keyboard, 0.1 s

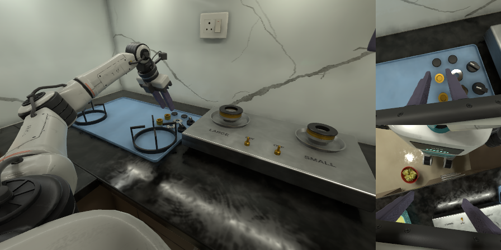R 173 0 69, 0 100 0, -59 0 81, 128. L -90 285 692, 27 88 40, 83 0 -56, 39. Base. Head 54 29. Camera 353, 0 48 88, 100 0 0

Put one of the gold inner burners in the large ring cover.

-
